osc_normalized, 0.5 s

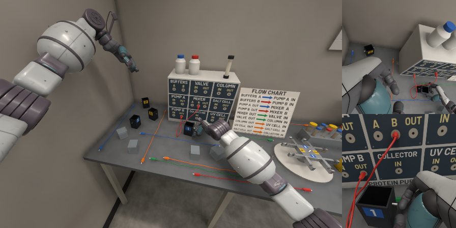R 830 -208 817, 26 50 -83, 84 -54 -5, 2, tips 24 42 134, 27 74 135, 8 55 93. L 890 132 1226, -55 -57 -61, -79 13 59, 7, tips 24 -39 133, 26 -78 135, 9 -54 93. Base. Camera 222 -6 1413, 81 -6 -58, -7 -100 0

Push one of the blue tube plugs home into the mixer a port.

[0.151, 0.123, -0.011, 0.000, 0.000, 0.000, 0.96, 0.000, 0.000, 0.000, 0.000, 0.000, 0.000, 0.000, 0.000, 0.000, 0.000, 0.000, 0.000, 0.000, 0.000, 0.000, 0.89, 0.000, 0.000, 0.000, 0.000, 0.000, 0.000, 0.000, 0.000, 0.000, 0.000, 0.000, 0.000]
